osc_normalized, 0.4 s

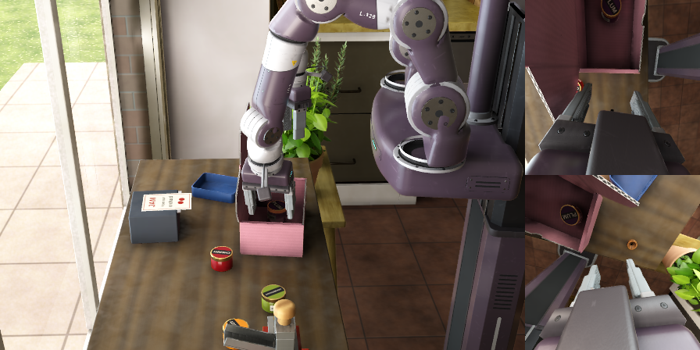R 332 -216 182, -1 0 -100, 57 -82 -1, 50. L 358 115 148, -6 -28 -96, -99 15 2, 72. Base. Camera 268 1317 871, 8 -88 -47, -100 -9 0

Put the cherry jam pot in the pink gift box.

[-0.001, 0.004, 0.001, 0.000, 0.000, 0.000, -0.06, 0.104, 0.398, 0.007, -0.086, 0.015, -0.244, -0.54, 0.000, 0.000, 0.000]
